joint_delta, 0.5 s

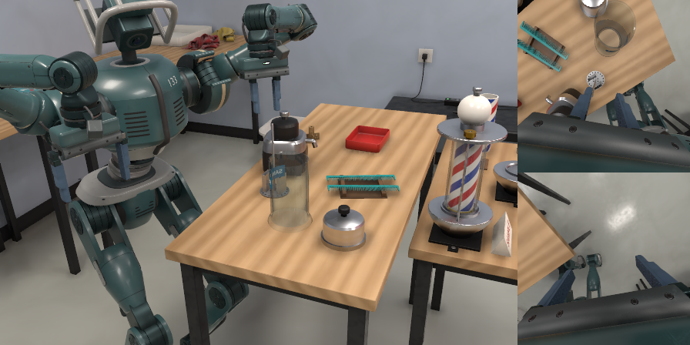R joints -19 128 35 106 -53 89 -146, 390 -310 230, 0 0 -100, 0 -100 0, 110. L joints 133 48 -98 116 -59 93 -137, 364 163 249, 13 -7 -99, -43 -90 1, 41. Torso joints 311. Base. Camera 1222 -668 644, -66 61 -43, 69 72 -4

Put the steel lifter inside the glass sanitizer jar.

L481585508567472494424500 B500500500
